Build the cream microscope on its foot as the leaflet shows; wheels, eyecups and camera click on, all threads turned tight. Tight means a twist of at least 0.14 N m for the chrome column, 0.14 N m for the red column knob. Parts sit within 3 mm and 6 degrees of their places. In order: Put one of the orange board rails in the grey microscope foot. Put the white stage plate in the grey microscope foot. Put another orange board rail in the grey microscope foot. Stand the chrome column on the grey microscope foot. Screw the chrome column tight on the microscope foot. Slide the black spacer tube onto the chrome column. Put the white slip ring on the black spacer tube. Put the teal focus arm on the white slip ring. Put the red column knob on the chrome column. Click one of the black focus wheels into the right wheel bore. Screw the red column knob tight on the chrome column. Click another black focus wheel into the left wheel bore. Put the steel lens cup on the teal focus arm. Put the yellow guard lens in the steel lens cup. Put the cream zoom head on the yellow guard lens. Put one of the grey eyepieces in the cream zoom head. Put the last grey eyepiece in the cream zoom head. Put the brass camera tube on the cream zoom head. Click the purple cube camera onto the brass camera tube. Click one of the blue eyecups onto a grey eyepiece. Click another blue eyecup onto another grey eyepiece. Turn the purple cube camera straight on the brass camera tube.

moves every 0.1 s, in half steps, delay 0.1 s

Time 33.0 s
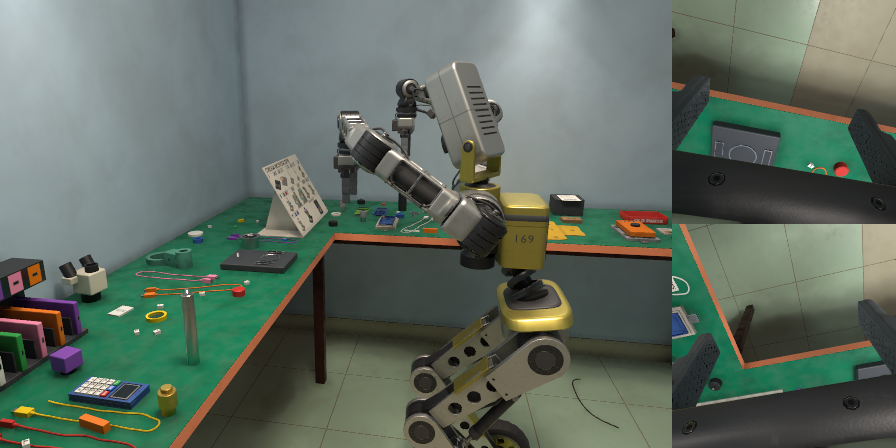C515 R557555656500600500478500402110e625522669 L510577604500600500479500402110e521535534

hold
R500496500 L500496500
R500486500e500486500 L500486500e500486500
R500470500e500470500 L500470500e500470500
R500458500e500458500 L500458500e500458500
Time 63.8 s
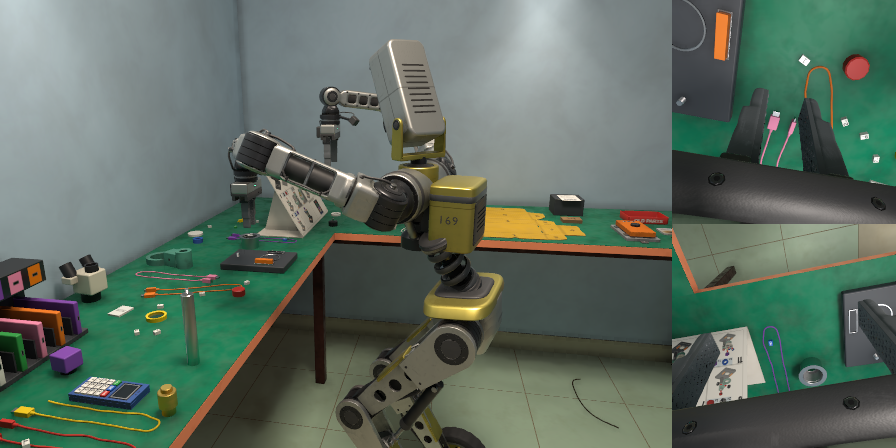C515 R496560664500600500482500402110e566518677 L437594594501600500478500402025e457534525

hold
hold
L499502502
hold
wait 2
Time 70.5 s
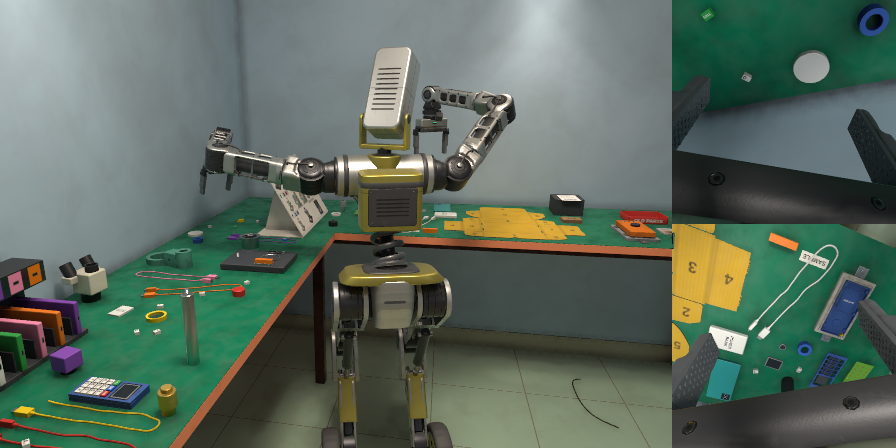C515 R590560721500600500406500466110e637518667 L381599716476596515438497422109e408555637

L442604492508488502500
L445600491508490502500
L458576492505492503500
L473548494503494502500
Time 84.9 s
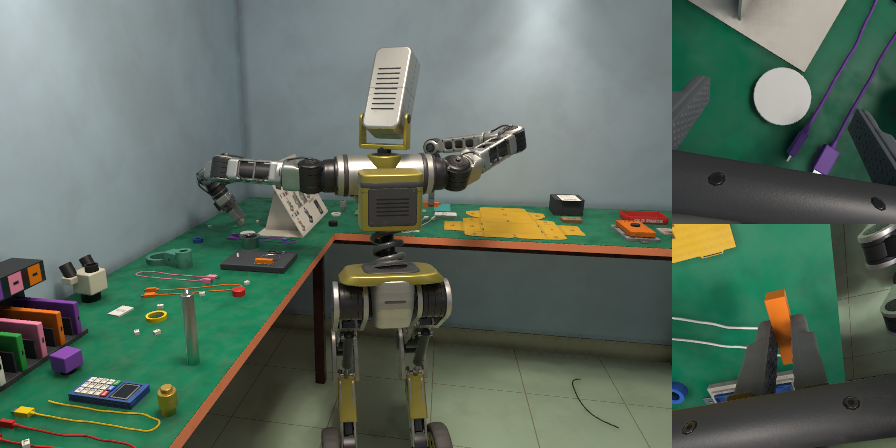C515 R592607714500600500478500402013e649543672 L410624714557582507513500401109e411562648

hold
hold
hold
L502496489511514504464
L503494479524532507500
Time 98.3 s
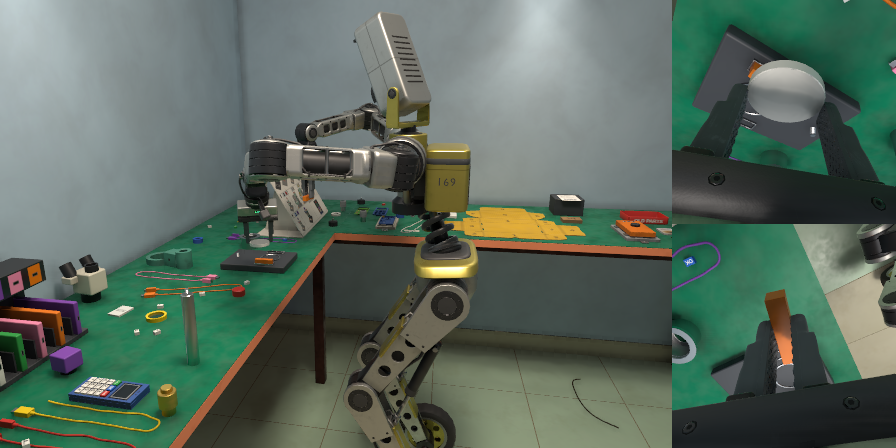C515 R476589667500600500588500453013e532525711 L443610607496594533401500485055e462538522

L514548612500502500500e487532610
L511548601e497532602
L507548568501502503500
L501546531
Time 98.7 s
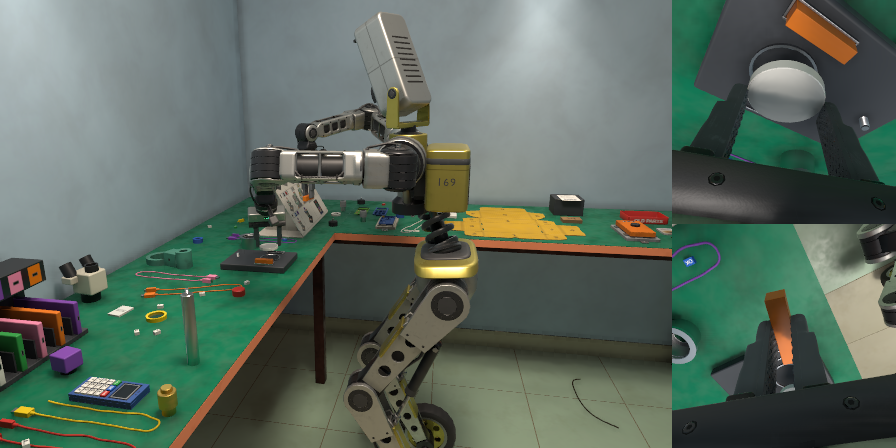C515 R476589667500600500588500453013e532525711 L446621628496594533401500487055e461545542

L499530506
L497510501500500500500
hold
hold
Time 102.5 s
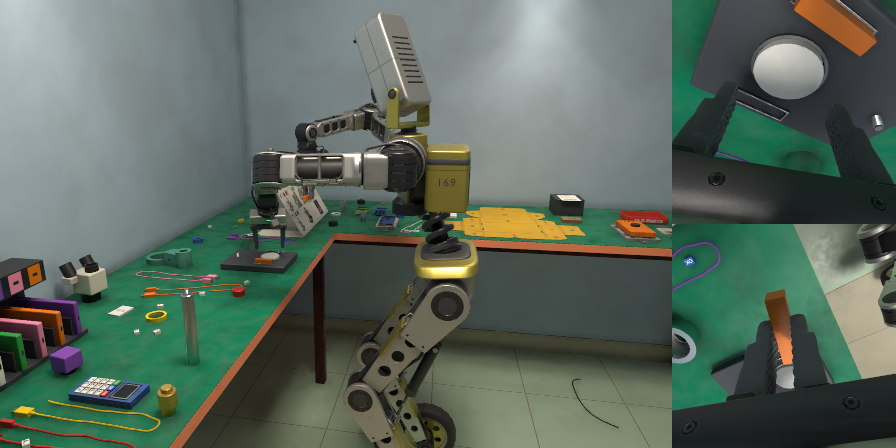C515 R476589667500600500588500453013e532525711 L446621629496594533401500487070e461546543

hold
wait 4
L495494472499502502540e497488477
L492486438497506501500e498478448
L486478404495508501500e499474421
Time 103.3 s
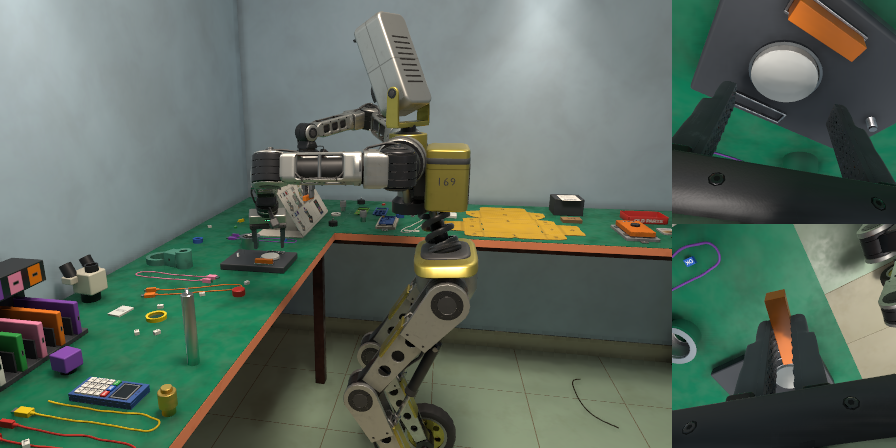C515 R476589667500600500588500453013e532524711 L445619623496594532401499489103e460544538

L484476384492510502500e506476406
L484472375492512502500e515472393
L484470371490512501500e523476396
L483470373490512501500e531480398
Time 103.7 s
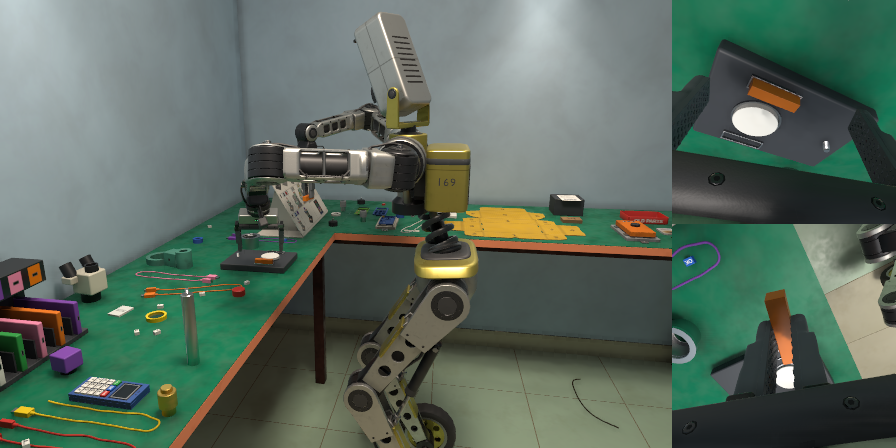C515 R476589667500600500588500453013e532525711 L442613597496596527400497497110e463538516

L483472373490512501500e538484402
L482472372492512502500e544486408
L482472372490512501500e549488415
L483472373490512501500e552494422
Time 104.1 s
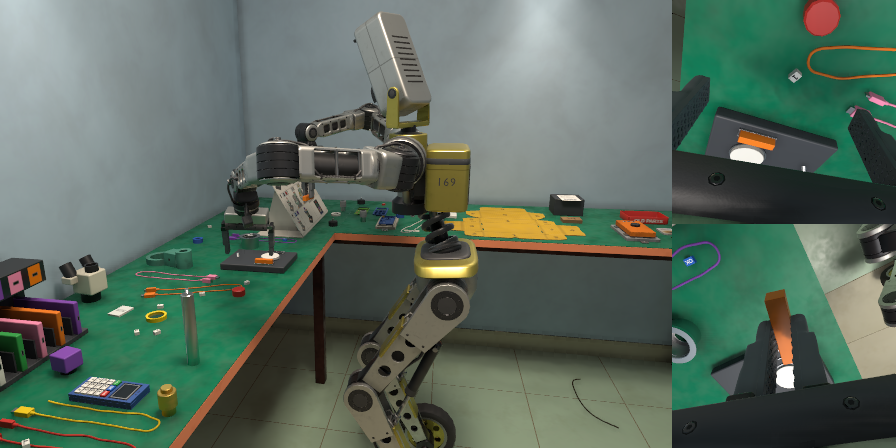C515 R476589667500600500588500453013e532525711 L438607569497598521400496506110e473535496

L482470374491512499500e556496426
L481470373491512499500
L482472372490512501500
L482472372490512501500
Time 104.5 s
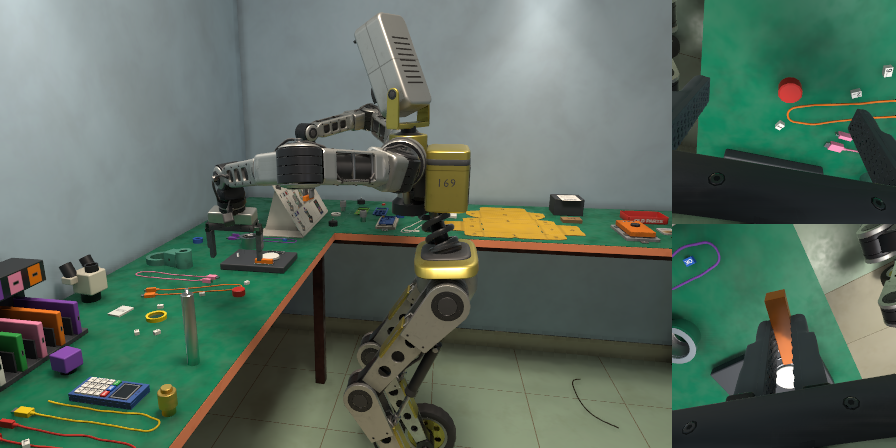C515 R476589667500600500588500453013e532525711 L435601542498599516401496516110e485536482

L483472373490512501500
L482470374491510499500e541498468
L481470373491510499500
L481470373493512500500
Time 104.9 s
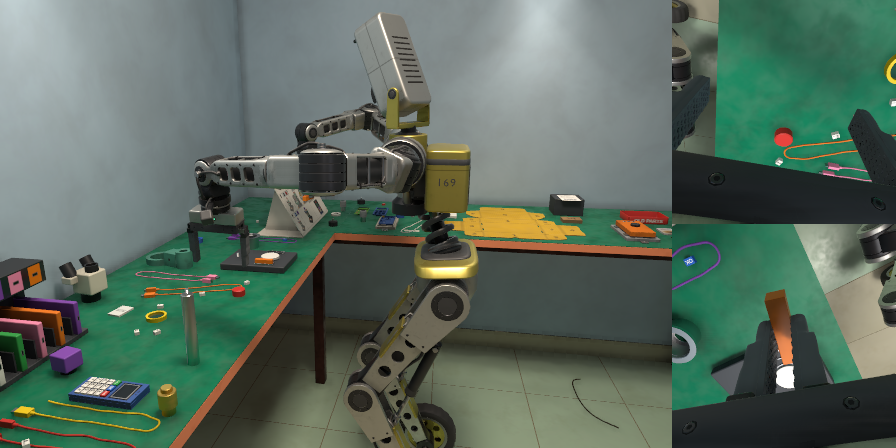C515 R476589667500600500588500453013e532525711 L431594514499600510403497524110e495537474

L482472372491512499500
L483472373490512501500
L481472376490512501500
L483474386491512499500
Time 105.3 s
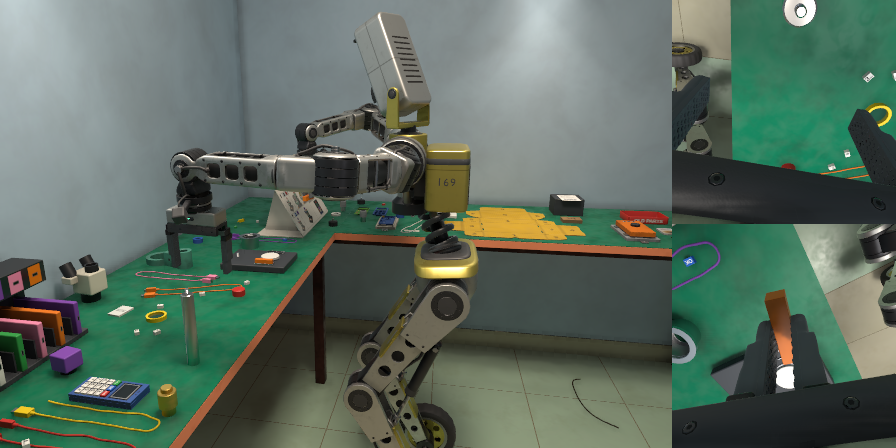C515 R476589667500600500588500453013e532525711 L428588487500600504405498533110e499538471

L484476403493510500500e493488505
L489484431493506500500
L493490457496504500500
L495496481
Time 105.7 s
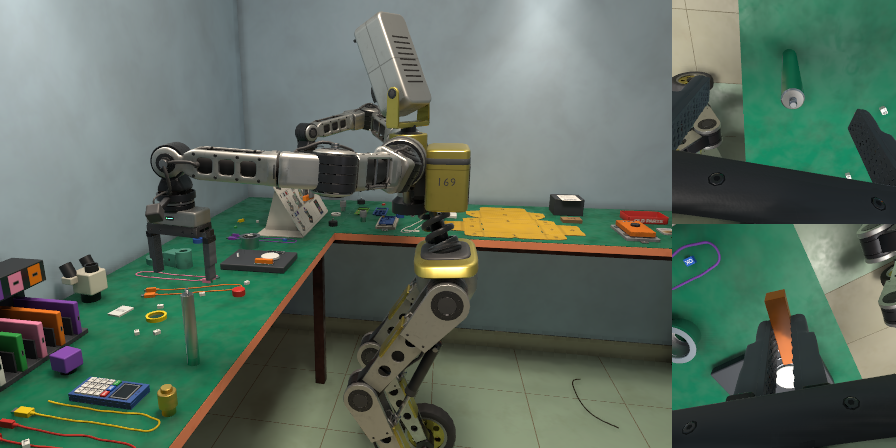C515 R476589667500600500588500453013e532525711 L426585471500600500407500538110e498536472

hold
L499500502
hold
L500504504500500500460
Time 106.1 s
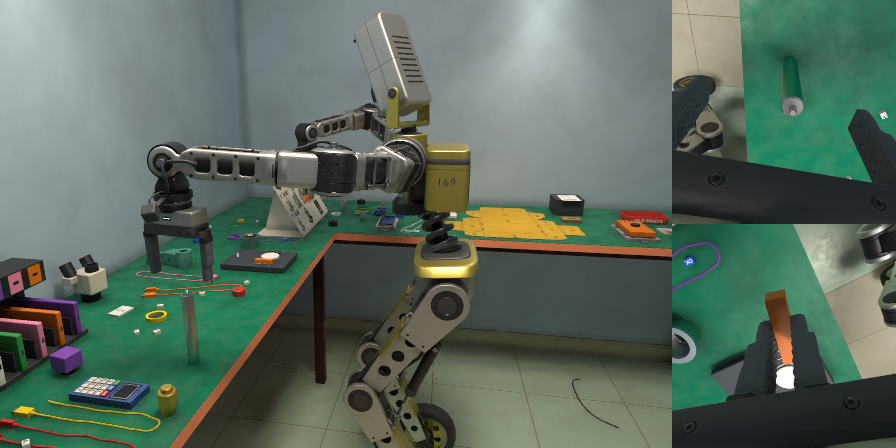C515 R476589667500600500588500453013e532525711 L426584470500600500407500538110e497536472

L498520524499500502460
L496536544499500502460
L497546542500500500467
L498550527
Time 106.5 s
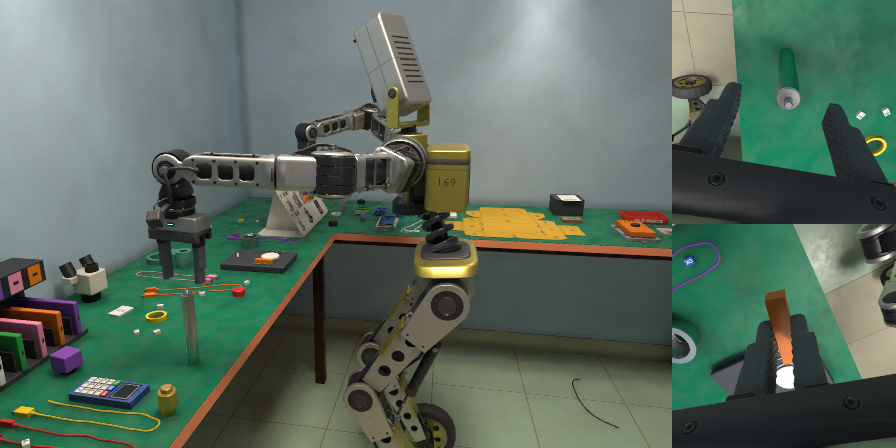C515 R476589667500600500588500453013e532525711 L425591477500600500408500538041e497538472

L499550513
L500550504
L500550500
L500548500
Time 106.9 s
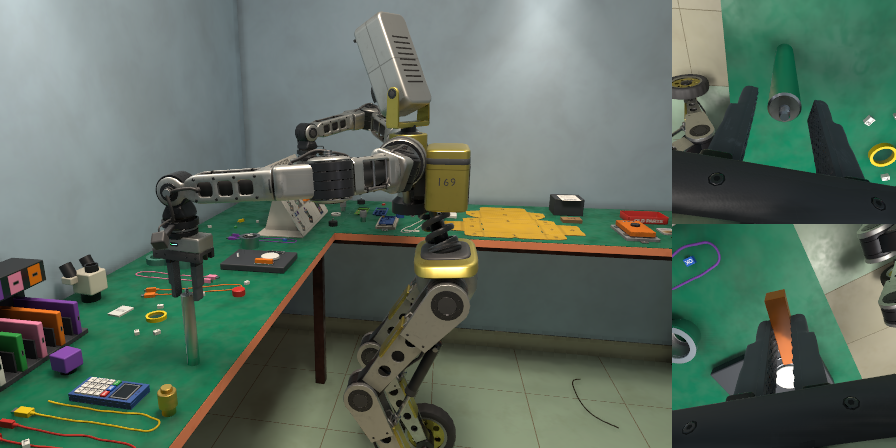C515 R476589667500600500588500453013e532525711 L425602479500600500408500538041e496540472

L500540500
L500528500
L500514500
hold
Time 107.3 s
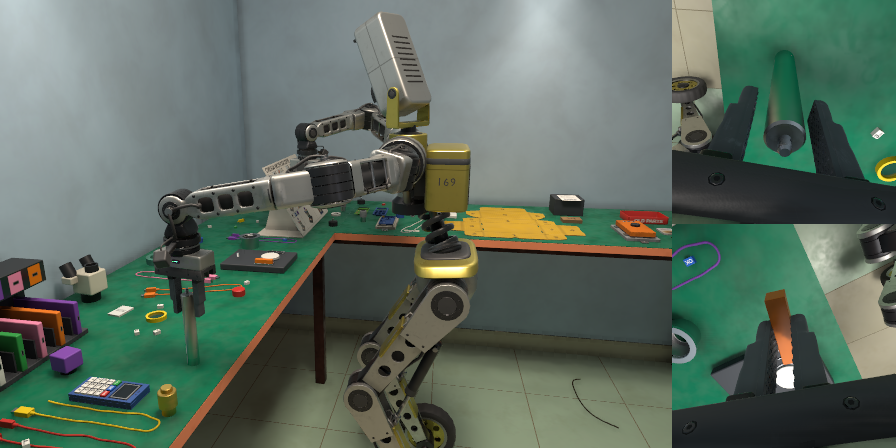C515 R476589667500600500588500453013e532525711 L425608479500600500408500538041e496542473

hold
L500498500500500500460
hold
hold
hold
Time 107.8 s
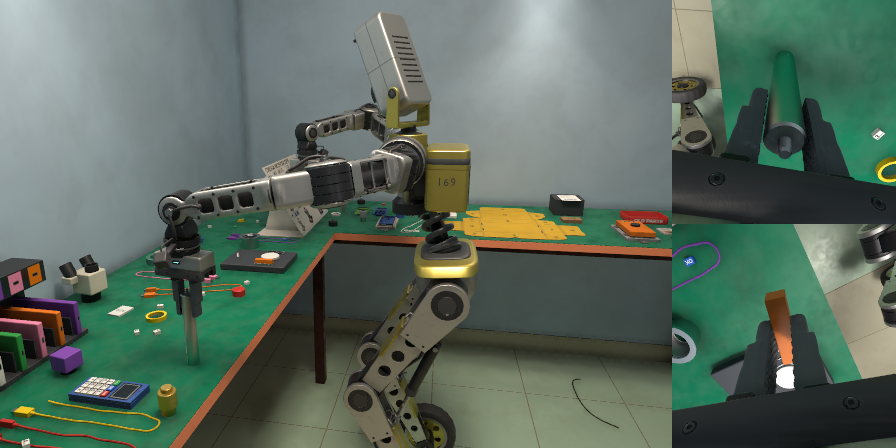C515 R476589667500600500588500453013e532525711 L425608479500600500408500538024e496542473

hold
hold
R486514488500518500500 L500476500
R473530475500538500500 L500456500e505486499
R463544465500552500500 L498462499e503486499
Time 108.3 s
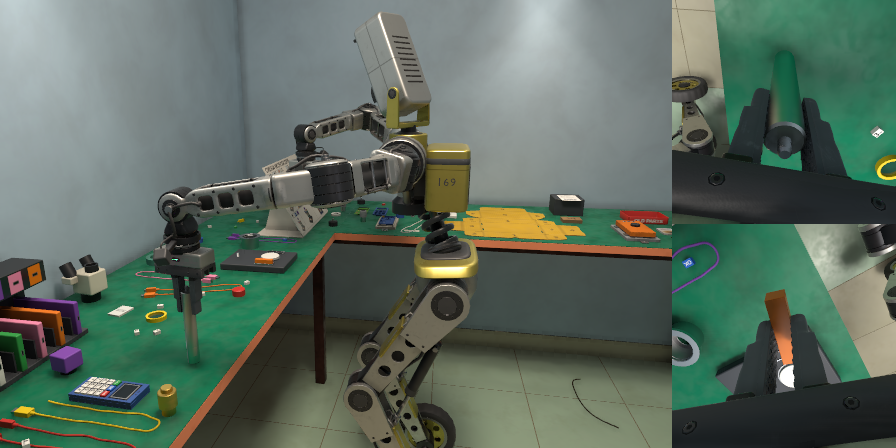C515 R473592664500600500581500442013e528525710 L425604479500600500407500538024e496540472

R457550459500560500500 L500484500e500494500
R454552455500562500500 Le500500500
R454552455499564502500
R454552455499566502500
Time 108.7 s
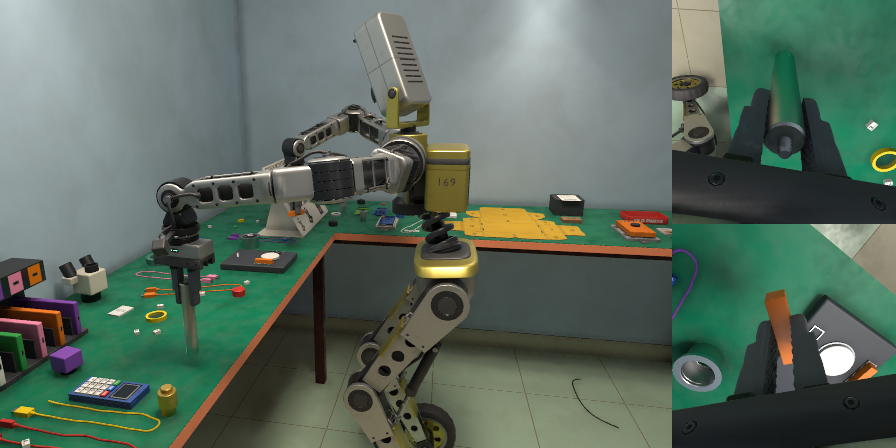C515 R464603655500600500547500412013e514526702 L425602479500600500408500538024e496540472

R453550457499566502500
R453552457500564500500e442516448
R455552458500562500500
R462546462500558500500
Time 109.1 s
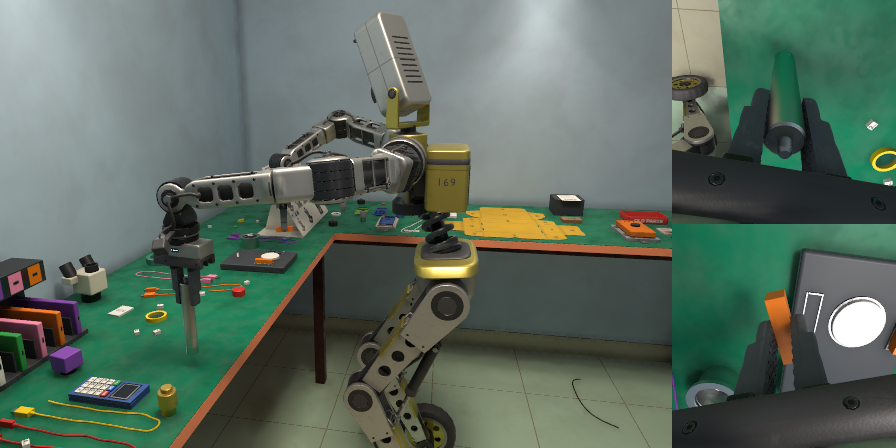C515 R454614645501600500502500400013e501531691 L425602479500600500408500538024e496540472

R470542471499548502500
R480544482499528502500
R491544492
R498528496500502500500
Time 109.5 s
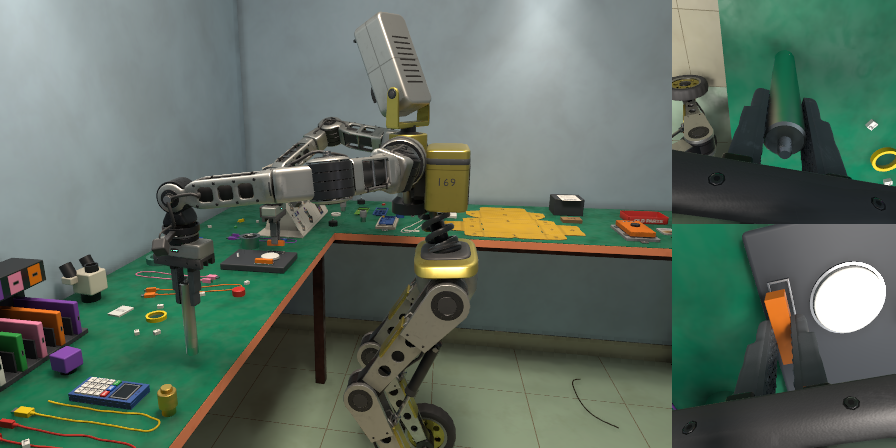C515 R449624641500600500479500402013e496537685 L425602479500600500408500538024e496540472

hold
hold
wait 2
R499504502
R500510504
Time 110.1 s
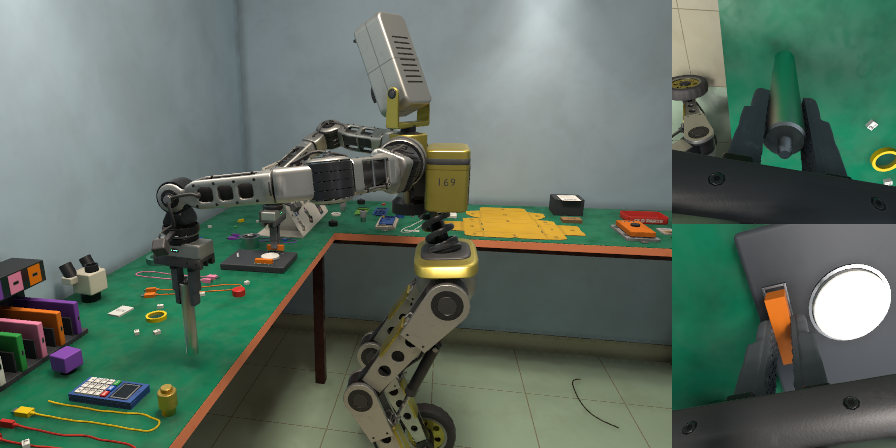C515 R449625641500600500478500402013e496538685 L425602479500600500408500538024e496540472

R501510503
hold
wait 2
R500502500
R498504499
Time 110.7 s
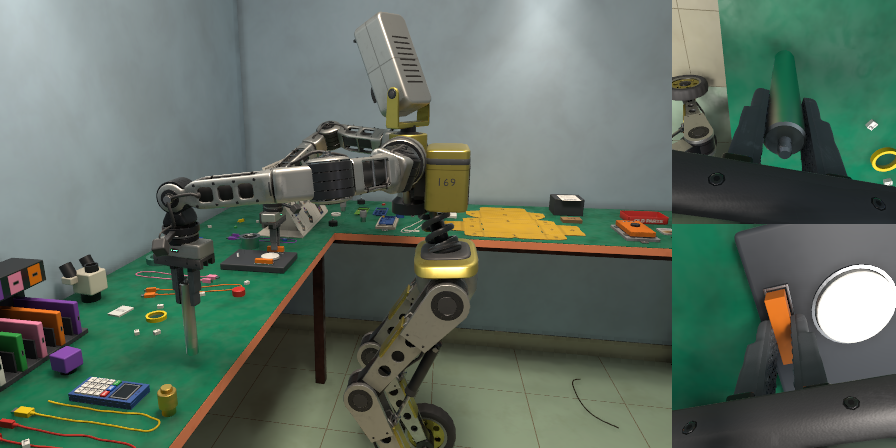C515 R449627641500600500478500402013e496538685 L425602479500600500408500538024e496540472

R498508499
R500510500
R500510500
R500510500500500500500
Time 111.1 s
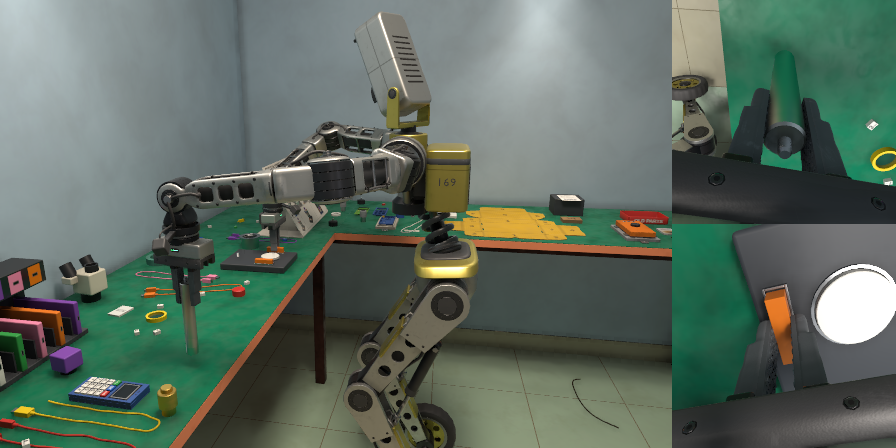C515 R449627641500600500478500402013e496539684 L425602479500600500408500538024e496540472

hold
hold
R500504500
R500500500
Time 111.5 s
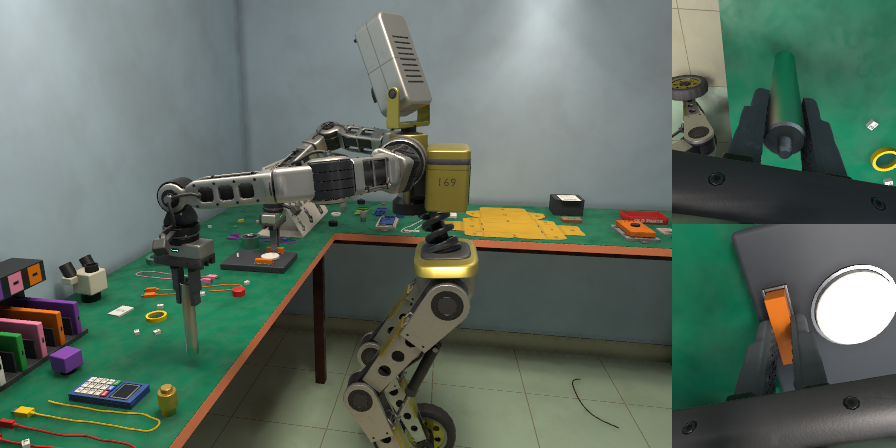C515 R449627641499600501478500402013e496539684 L425602479500600500408500538024e496540472

R502500501
L500496500
R502504501e498496496
R500508500
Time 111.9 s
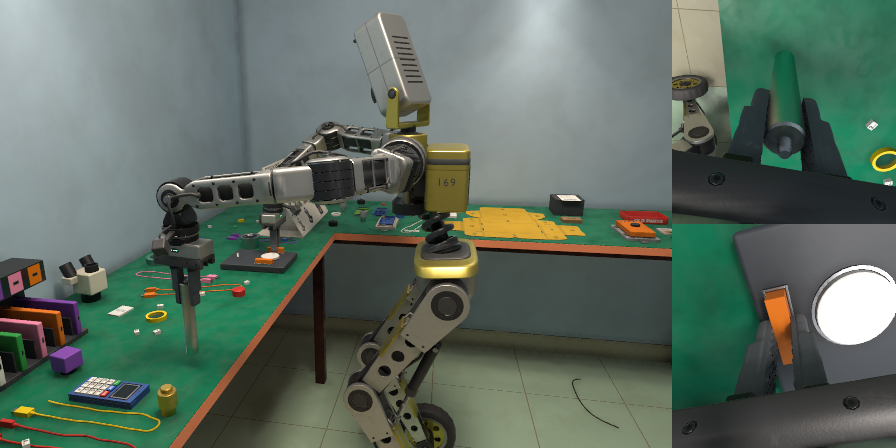C515 R449628641500600500478500402013e496539684 L425602479500600500408500538024e496540472

R500506500
hold
hold
R502504501500500500513
hold
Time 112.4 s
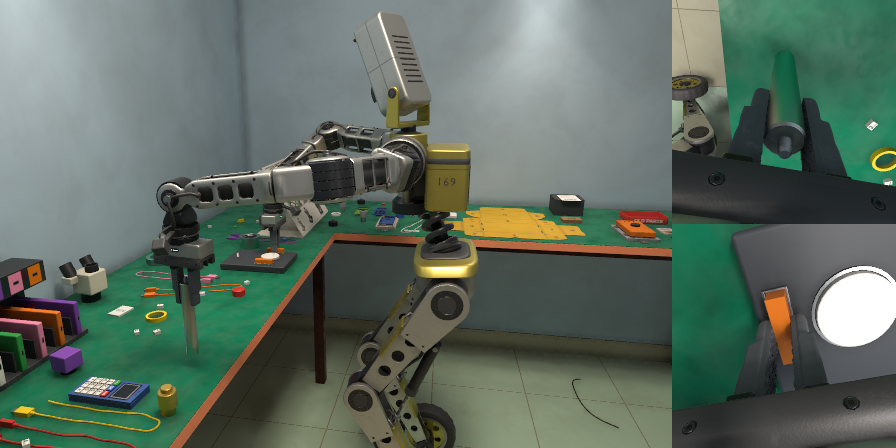C515 R449628641500600500478500402018e495538684 L425602479500600500408500538024e496540472

hold
R500500500
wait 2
R500492500 L503490518
R500476500 L510478547
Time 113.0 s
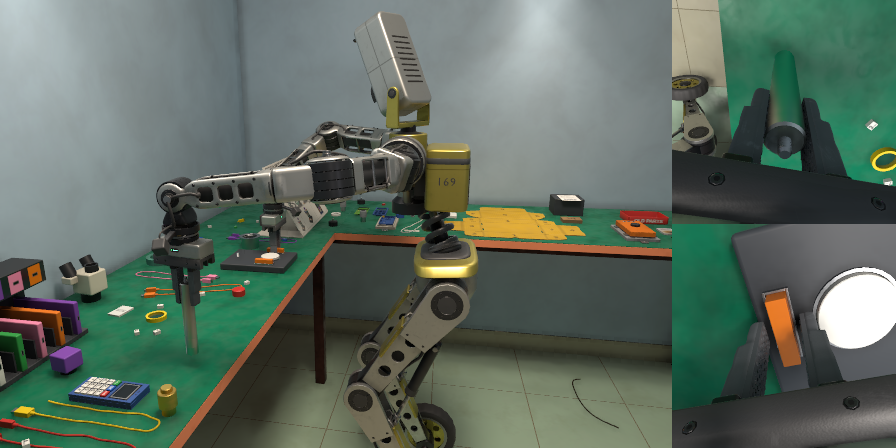C515 R449629641500600500478500402026e495538684 L425602479500600500407500538024e497539472

R499454502 L516466576
R499432502 L521458595
R500426500 L525454605
R500432500e513462505 L523452608e483478513
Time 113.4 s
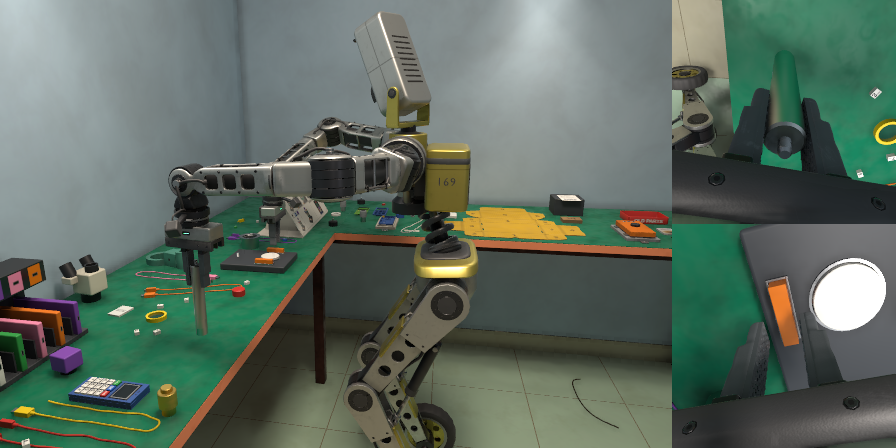C515 R449617641500600500478500402026e498532686 L428595496500600500408500538024e496538473

R501454498e509470501 L523454608e477472519
R500480500 L522454605e473472523
L520460593e472476525
L516470569
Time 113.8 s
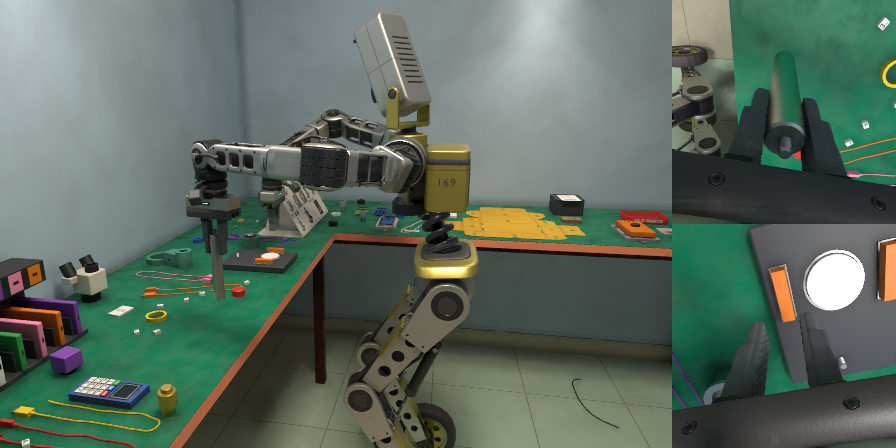C515 R449609641500600500478500402026e499528686 L433585519500600500408500538024e491532477

L511482541
L503490518
hold
hold
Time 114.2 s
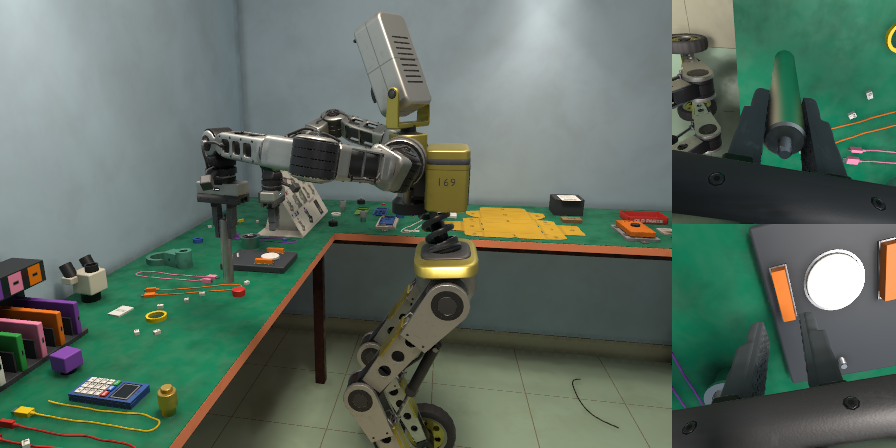C515 R449609641500600500478500402026e499528686 L435582527500600500407500538024e489531479

hold
B501500496
B502500487
L500498500 B504500473
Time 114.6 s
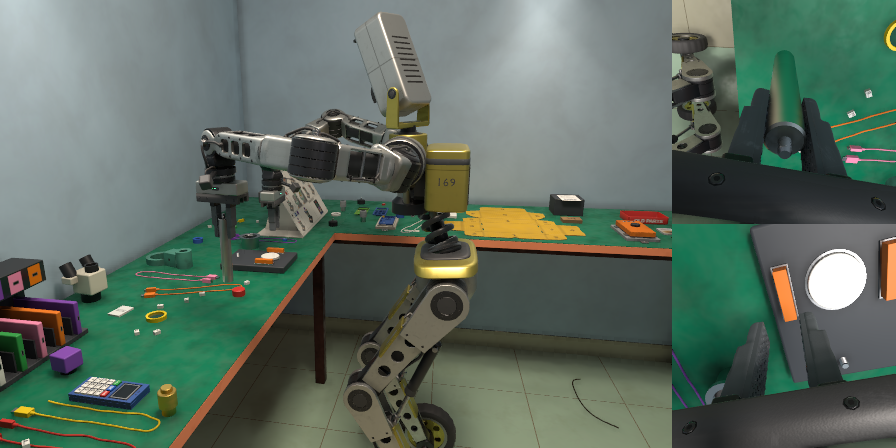C515 R449609643500600500477500403026e500528687 L434582529500600500408500539024e487531480

R501500503 L501498503 B507500458
B509499445
R501500503 L498498503 B511499436
B512499430
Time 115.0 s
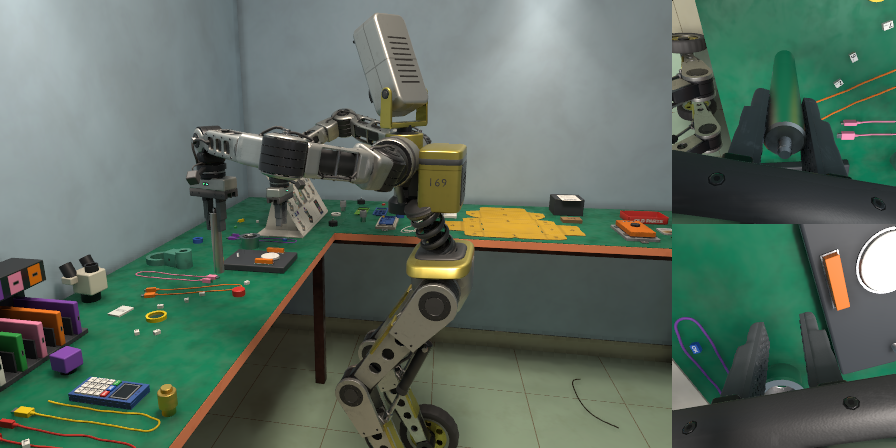C515 R456609660500600500462500407026e513528696 L423582550500600500415500553024e468531494

B512500427
R502500501 B512499427
B511499430
B510499436
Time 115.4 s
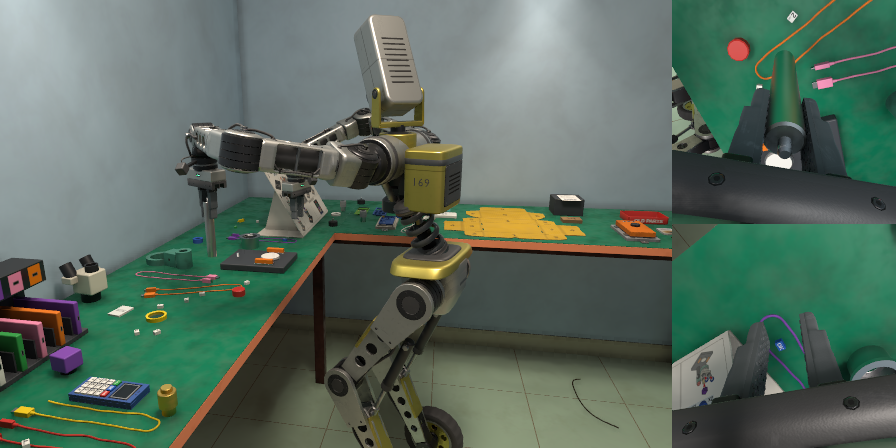C515 R469609683500600500443500418026e533528706 L413582582500600500429500570024e445531517

B509500445
B508500456
R498500499 B505500470
L501498498 B502500485
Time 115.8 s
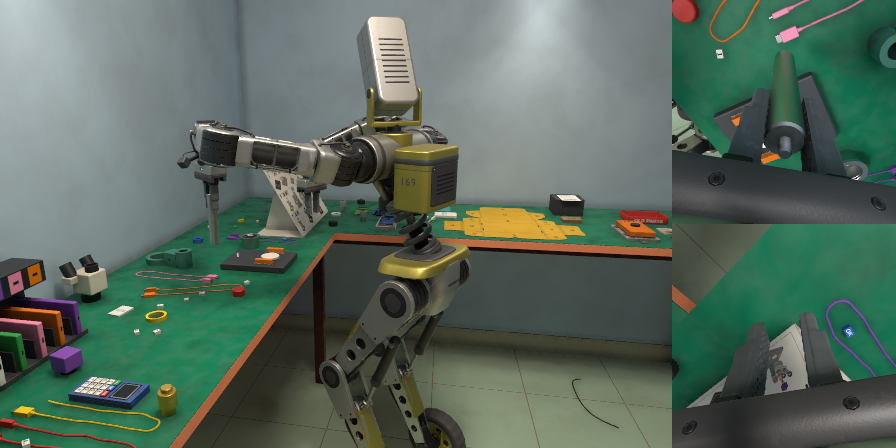C515 R480610695500600500432500427026e546528709 L410582603500600500439500579024e433531535

R498498496 L500498496
L500498496
hold
hold
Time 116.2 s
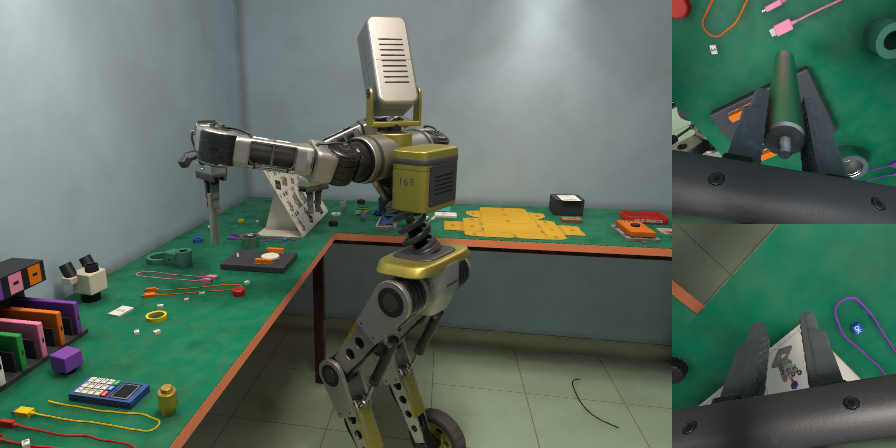C515 R480609695500600500432500427026e546528709 L410582603500600500439500580024e433531535

hold
hold
L501498503500486500500
L502500508500468500500
L504502514500450500500
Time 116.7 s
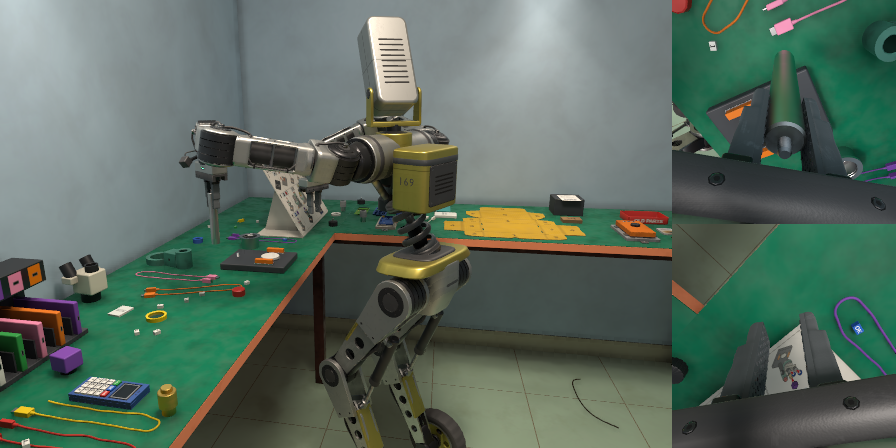C515 R480609695500600500432500427026e546528709 L410582604500600500431500572024e433531535

L504502516500440500500
L504502516500434500500
L504502516500430500500e497492512
L504502516500430500500e498488515
